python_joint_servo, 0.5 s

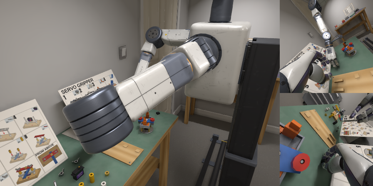R joints 93 -1 -146 90 -23 -10 105, 474 77 19, 26 1 -96, -4 100 0, 6, tips 15 37 124, 23 58 125, 6 58 125, -10 40 61, -21 40 55. L joints 53 79 -81 113 143 -32 -87, 421 225 162, 13 -38 -92, -27 87 -40, 30, tips 15 -24 125, 23 -69 126, 7 -69 125, -10 -41 66, -21 -39 60. Torso joints 826. Base. Camera -71 757 596, 48 -78 -39, -86 -52 -1
right.servo_j([1.615, -0.017, -2.547, 1.563, -0.407, -0.172, 1.830])
right.gripper.move(0.006)
right.move_thumb(0.015, 0.037, 0.124)
right.move_index(0.023, 0.058, 0.125)
right.move_middle(0.006, 0.058, 0.125)
right.move_ring(-0.010, 0.040, 0.061)
right.move_little(-0.021, 0.040, 0.055)
left.servo_j([0.920, 1.385, -1.422, 1.972, 2.495, -0.565, -1.527])
left.gripper.move(0.030)
left.move_thumb(0.015, -0.024, 0.125)
left.move_index(0.023, -0.069, 0.126)
left.move_middle(0.007, -0.069, 0.125)
left.move_ring(-0.010, -0.041, 0.066)
left.move_little(-0.021, -0.039, 0.060)
torso.move(0.826)
base.move(0.000, 0.000, 0.000)

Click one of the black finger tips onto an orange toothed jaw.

right.servo_j([1.674, -0.015, -2.546, 1.612, -0.379, -0.170, 1.833])
right.gripper.move(0.000)
right.move_thumb(0.017, 0.050, 0.119)
right.move_index(0.022, 0.049, 0.123)
right.move_middle(0.005, 0.051, 0.122)
right.move_ring(-0.010, 0.041, 0.058)
right.move_little(-0.021, 0.040, 0.053)
left.move_thumb(0.015, -0.024, 0.124)
left.move_ring(-0.010, -0.040, 0.066)
left.move_little(-0.021, -0.039, 0.059)
